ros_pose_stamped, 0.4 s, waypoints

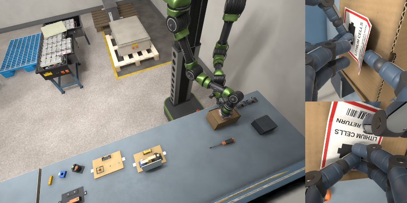R 594 -36 124, -6 34 -94, -20 92 34, 0, tips 0 -3 143, 12 4 146, -12 3 146. L 533 -23 136, 83 -4 -55, -55 3 -83, 16, tips 0 18 146, 12 -15 147, -12 -15 147. Base. Camera 956 -722 1196, -56 17 -82, 38 92 -7
right_pose: {position: {x: 0.5936, y: -0.0365, z: 0.1243}, orientation: {x: 0.107, y: -0.979, z: -0.175, w: 0.011}}
right_gripper: {position: 0.0000}
right_thumb: {thumb_x: 0.0000, thumb_y: -0.0028, thumb_z: 0.1430}
right_index: {index_x: 0.0115, index_y: 0.0036, index_z: 0.1459}
right_middle: {middle_x: -0.0115, middle_y: 0.0032, middle_z: 0.1458}
left_pose: {position: {x: 0.5332, y: -0.0233, z: 0.1358}, orientation: {x: -0.610, y: 0.637, z: -0.340, w: 0.327}}
left_gripper: {position: 0.0156}
left_thumb: {thumb_x: 0.0000, thumb_y: 0.0179, thumb_z: 0.1462}
left_index: {index_x: 0.0115, index_y: -0.0149, index_z: 0.1468}
left_middle: {middle_x: -0.0115, middle_y: -0.0146, middle_z: 0.1465}
base: {forward: 0.0000, left: 0.0000, turn_left: 0.000}

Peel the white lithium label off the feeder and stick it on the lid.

right_pose: {position: {x: 0.5905, y: -0.0371, z: 0.1191}, orientation: {x: 0.106, y: -0.979, z: -0.174, w: 0.017}}
right_thumb: {thumb_x: 0.0000, thumb_y: -0.0001, thumb_z: 0.1421}
right_index: {index_x: 0.0115, index_y: -0.0012, index_z: 0.1432}
right_middle: {middle_x: -0.0115, middle_y: -0.0026, middle_z: 0.1435}
left_pose: {position: {x: 0.5280, y: -0.0233, z: 0.1360}, orientation: {x: -0.610, y: 0.638, z: -0.339, w: 0.326}}
left_gripper: {position: 0.0145}
left_thumb: {thumb_x: 0.0000, thumb_y: 0.0162, thumb_z: 0.1442}
left_index: {index_x: 0.0115, index_y: -0.0150, index_z: 0.1468}
left_middle: {middle_x: -0.0115, middle_y: -0.0145, middle_z: 0.1465}
base: {forward: -0.0001, left: 0.0000, turn_left: 0.000}
